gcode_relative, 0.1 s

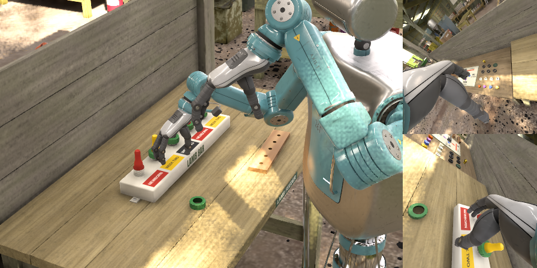R 449 -334 112, 0 0 -100, 96 28 0, 70, tips 15 4 124, 24 89 126, 6 89 126. L 458 250 530, 0 0 -100, -100 0 0, 96, tips 15 12 123, 21 -106 124, 4 -106 125. Base. Camera 764 1272 1087, -21 -85 -48, -97 25 -2

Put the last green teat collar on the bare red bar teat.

T1 G91 G1 X-6.5 Y19.5 Z-8.7 A-0.1 B-0.1 C4.1 S70.0
